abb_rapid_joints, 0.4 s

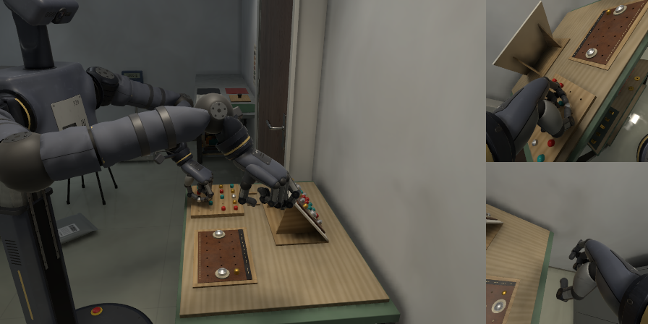R joints 92 37 -82 75 -114 70 -140, 700 -220 254, 0 0 -100, 100 0 0, 28, tips 16 17 107, 16 77 108, 6 43 74, -10 40 66, -21 39 59. L joints 58 52 -88 131 24 -75 77, 430 144 43, 0 0 -100, -99 15 0, 2, tips 18 -34 106, 19 -58 108, 7 -44 65, -10 -41 58, -21 -40 53. Torso joints 736. Base. Camera 782 -857 625, -19 90 -39, 98 21 1
T_ROB_R: MoveAbsJ [92.3,37.3,-82.5,75.4,-113.6,70.3,-139.7], vmax, fine, tool0;
T_ROB_R: g_MoveTo 28.1;
T_ROB_R: Set_thumb [15.9,16.9,106.8];
T_ROB_R: Set_index [16.0,76.7,107.8];
T_ROB_R: Set_middle [6.4,43.3,74.1];
T_ROB_R: Set_ring [-9.9,39.9,65.9];
T_ROB_R: Set_little [-21.1,38.7,59.2];
T_ROB_L: MoveAbsJ [58.2,52.5,-87.8,130.9,24.1,-74.5,77.1], vmax, fine, tool0;
T_ROB_L: g_MoveTo 1.9;
T_ROB_L: Set_thumb [17.7,-34.1,106.0];
T_ROB_L: Set_index [19.3,-58.0,108.1];
T_ROB_L: Set_middle [6.6,-44.0,65.3];
T_ROB_L: Set_ring [-9.9,-41.0,58.1];
T_ROB_L: Set_little [-21.5,-40.3,52.6];
Set_torso [736.4];
Set_base [0.0,0.0,0.0];

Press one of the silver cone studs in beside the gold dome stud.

T_ROB_R: g_MoveTo 28.4;
T_ROB_R: Set_thumb [15.9,16.6,106.0];
T_ROB_R: Set_index [16.0,77.0,107.8];
T_ROB_R: Set_middle [6.4,43.3,74.2];
T_ROB_R: Set_ring [-9.9,39.9,66.1];
T_ROB_R: Set_little [-20.7,39.0,58.3];
T_ROB_L: MoveAbsJ [60.3,40.2,-85.6,121.3,27.3,-78.2,76.0], vmax, fine, tool0;
T_ROB_L: g_MoveTo 0.0;
T_ROB_L: Set_thumb [18.6,-42.7,102.3];
T_ROB_L: Set_index [20.4,-49.1,103.2];
T_ROB_L: Set_middle [6.6,-45.0,62.5];
T_ROB_L: Set_ring [-9.9,-42.4,56.2];
T_ROB_L: Set_little [-21.4,-41.3,51.2];
